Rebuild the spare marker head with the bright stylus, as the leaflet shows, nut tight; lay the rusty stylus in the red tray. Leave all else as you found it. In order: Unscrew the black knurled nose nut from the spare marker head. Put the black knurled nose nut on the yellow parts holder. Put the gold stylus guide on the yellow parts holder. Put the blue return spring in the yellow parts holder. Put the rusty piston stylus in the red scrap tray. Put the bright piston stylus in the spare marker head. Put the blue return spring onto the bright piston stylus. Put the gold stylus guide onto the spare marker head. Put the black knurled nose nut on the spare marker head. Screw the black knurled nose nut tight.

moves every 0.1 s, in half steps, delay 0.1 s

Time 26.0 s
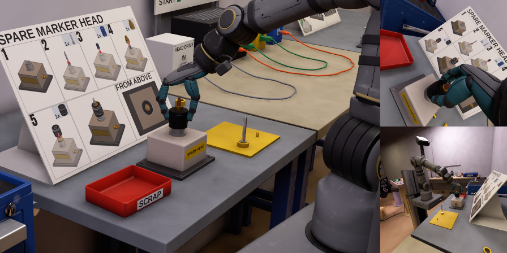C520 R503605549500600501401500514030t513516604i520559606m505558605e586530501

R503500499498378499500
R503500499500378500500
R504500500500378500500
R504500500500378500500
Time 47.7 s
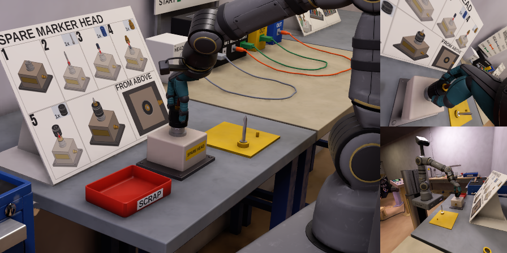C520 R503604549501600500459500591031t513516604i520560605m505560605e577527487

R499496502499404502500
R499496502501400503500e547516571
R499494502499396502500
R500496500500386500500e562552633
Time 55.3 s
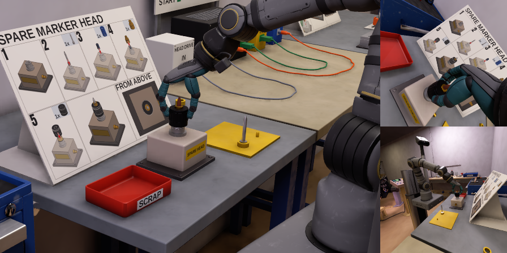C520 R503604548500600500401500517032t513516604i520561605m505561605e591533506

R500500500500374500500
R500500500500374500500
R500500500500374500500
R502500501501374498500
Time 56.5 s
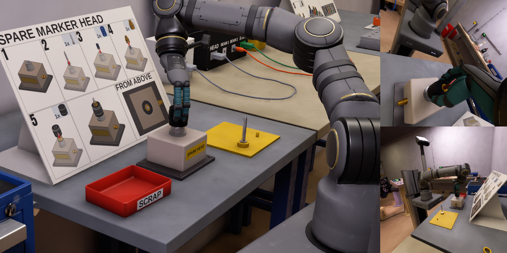C520 R503604548500600499514499401032t513516605i520560605m505560605e566564541

hold
hold
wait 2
R502498501502506501500t501509499i499496500m500497499
R502498501502516501500t500501500i500499500m500499500
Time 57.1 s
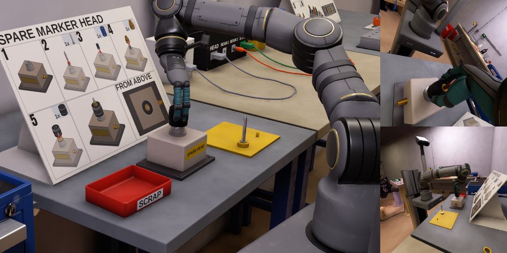C520 R503604548500600499515499401032t513516605i520560605m505560605e566565541

R502498501503536499500t500499500i500501500m500501500
R501496503503560499500t500499500i500502500m500502500
R501496503503588499500t500498500i500503500m500503500
R501494503502608501500t501498500i500503500m500503500
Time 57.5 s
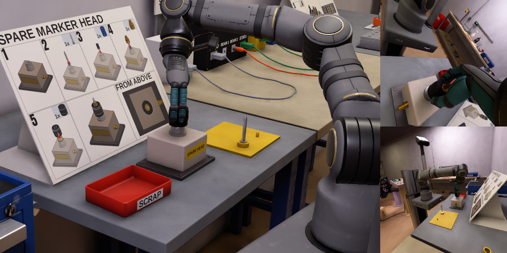C520 R503604548500600500491500400035t512513605i520562605m505561605e571563541

R502496501499622502500t501497500i500504500m500505500
R502494501499626502500t500498500i500504500e600430438
R501496503499628502500t500499500m500503500
R501496503500628500500
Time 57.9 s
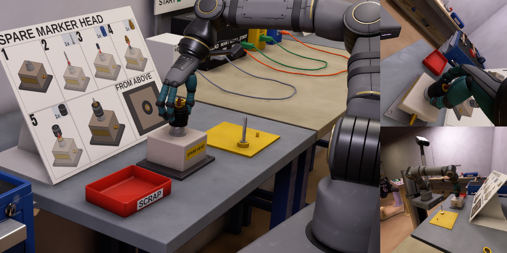C520 R503604548500600500428500431043t513511605i520566605m505566605e587555536

R499496502500628500500
R501496503502628501500t500501500
R501498503502626501500
R501502503502624501500e439424344
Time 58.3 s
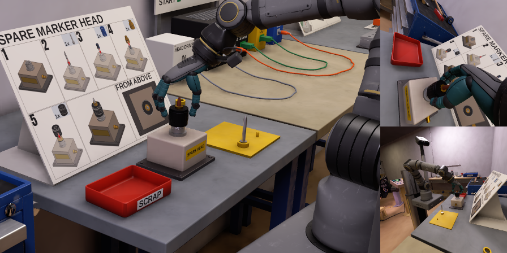C520 R503603549500600500400500502043t513511605i520567605m505567605e594539516

R501506503500616500500
R499508502499608502500
R501508503497604501500
R499504502499604502500
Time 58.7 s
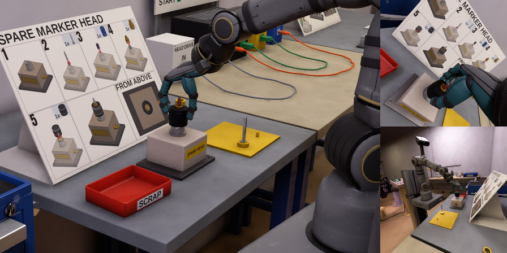C520 R503603549500600500425500566042t513512605i520567605m505567605e584528491

R499500502500606500500
R499498502502614501500
R501498503502620501500
R501498503503626499500
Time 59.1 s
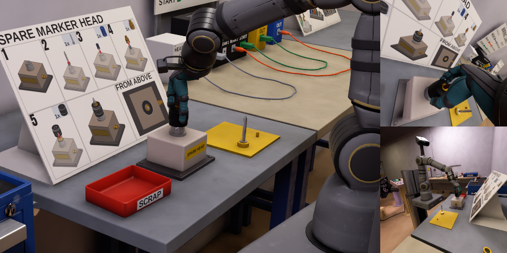C520 R503604549500600499481501598042t513512605i520567605m505567605e575527487

R499496502501626498500
R500498500501628498500e386532503
R501498498500626500500
R499498497500626500500
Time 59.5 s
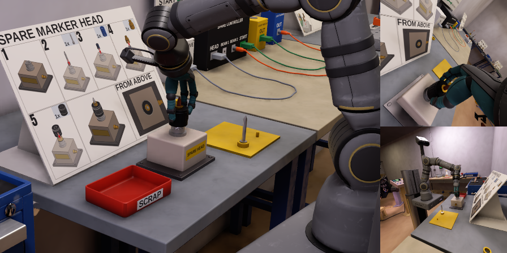C520 R504604549500600500555500584043t513512605i520567605m505567605e558530488

R499498497500626500500
R500500500500626500500
R500500500498616499500
R500500500498578499500
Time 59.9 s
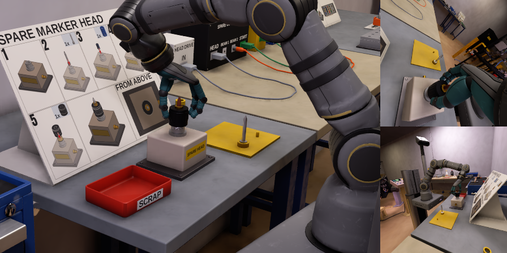C520 R503604549500600501598500522043t513512605i520567605m505567605e540539492

hold
R500498500499510502500
hold
hold
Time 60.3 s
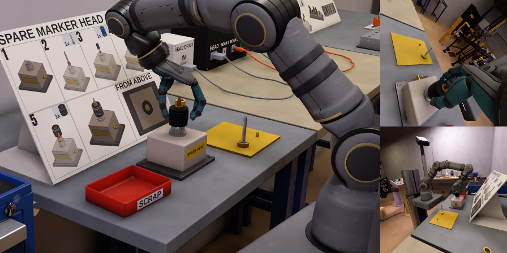C520 R503604548500600500600500497043t513512605i520567605m505567605e535544496

R502500501500498500500t500503500i500497500m500497500
R502500501500494500500t500505500i500495500m500495500
R502500501500490500500
R500498500500484500500t500505500i500495500m500495500
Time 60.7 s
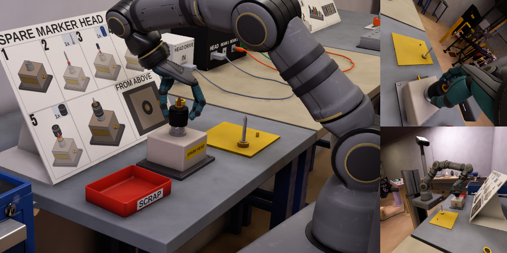C520 R503604549500600500600500499037t513514605i520564605m505563605e535544496

R502498501500466500500t499499500i500495500m500495500
R502498501500446500500i500495500m500495500
R502498501500416500500t499504499i500499500m500499500
R499498502500394500500t500512498i499498499m500498499
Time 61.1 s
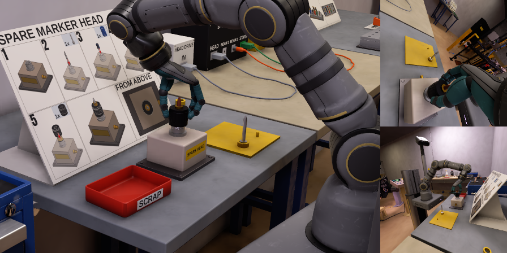C520 R504604549500600500598500522034t513513605i520560606m505560605e538542493

R498498503500378500500t501519496i499495498m500496498
R498498503500374500500t501517497m500495498
R501498503502372501500t501513498
R501498503502372501500t501515497i500493499m500494498
